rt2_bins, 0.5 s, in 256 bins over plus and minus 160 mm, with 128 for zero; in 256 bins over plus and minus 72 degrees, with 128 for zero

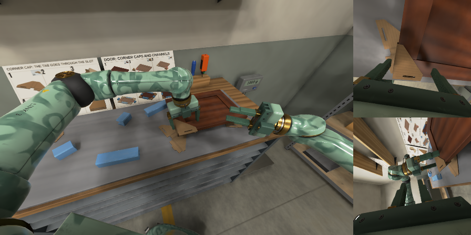R 481 -105 219, 11 99 0, -1 0 -100, 30. L 514 53 106, 7 -13 -99, 48 -86 15, 104. Base. Head 12 45. Camera 158 17 494, 69 15 -71, 21 -98 0

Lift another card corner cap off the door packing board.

0 128 128 128 128 128 128 185 128 129 135 128 128 128 13 128 128 128 128 128
